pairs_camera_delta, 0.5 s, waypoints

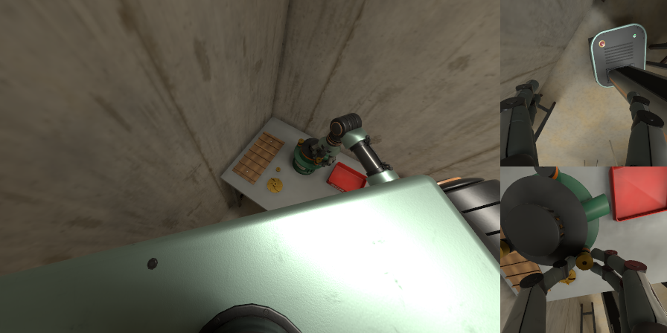R 316 -33 765, 0 44 90, 70 64 -31, 20, tips 0 -20 146, 12 19 147, -12 16 146. L -272 450 686, 0 44 90, 100 4 -2, 126, tips 0 75 146, 12 -74 147, -12 -74 147. Base. Camera 867, 0 -44 -90

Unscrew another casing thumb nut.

R: position x=-1 y=+1 z=-1 rotation rx=-0.1 ry=-26.5 rz=-54.6 grip=-20 thumb thumb_x=+0 thumb_y=+19 thumb_z=-7 index index_x=+0 index_y=-14 index_z=-5 middle middle_x=+0 middle_y=-11 middle_z=-4 | L: position x=+0 y=+0 z=+0 thumb thumb_x=+0 thumb_y=+0 thumb_z=+0 index index_x=+0 index_y=+0 index_z=+0 middle middle_x=+0 middle_y=+0 middle_z=+0 | base forward=+0 left=+0 turn_left=+0.0
